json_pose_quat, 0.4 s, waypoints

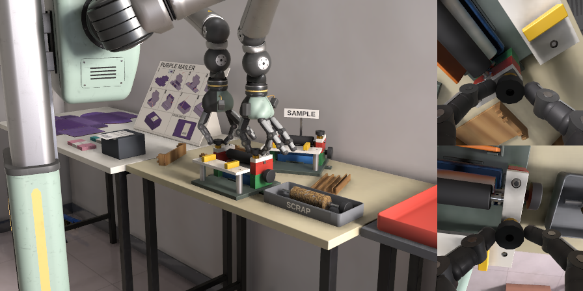R 461 -79 124, -1 0 -100, 51 -86 0, 26, tips 0 -23 145, 23 102 129, 0 21 147, -23 103 129. L 412 67 124, 0 0 -100, -93 36 0, 26, tips 0 23 145, 23 -103 129, 0 -21 147, -23 -103 129. Base. Camera -175 -1300 485, 38 89 -25, 92 -40 -1
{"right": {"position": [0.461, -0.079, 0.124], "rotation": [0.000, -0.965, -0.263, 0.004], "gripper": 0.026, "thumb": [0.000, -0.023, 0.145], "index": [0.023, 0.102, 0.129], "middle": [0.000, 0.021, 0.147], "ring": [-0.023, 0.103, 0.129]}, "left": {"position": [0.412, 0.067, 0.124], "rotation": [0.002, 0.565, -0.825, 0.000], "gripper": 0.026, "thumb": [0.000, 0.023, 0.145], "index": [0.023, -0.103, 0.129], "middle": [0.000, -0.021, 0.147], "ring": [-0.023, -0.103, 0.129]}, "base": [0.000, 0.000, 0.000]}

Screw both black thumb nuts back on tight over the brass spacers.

{"right": {"position": [0.461, -0.079, 0.123], "rotation": [0.000, -0.999, -0.054, 0.002], "gripper": 0.006, "thumb": [0.000, 0.010, 0.128], "index": [0.023, 0.096, 0.135], "middle": [0.000, -0.024, 0.118], "ring": [-0.023, 0.097, 0.134]}, "left": {"rotation": [0.003, 0.561, -0.828, 0.000], "gripper": 0.007, "thumb": [0.000, -0.008, 0.129], "index": [0.023, -0.096, 0.135], "middle": [0.000, 0.025, 0.118], "ring": [-0.023, -0.095, 0.135]}}
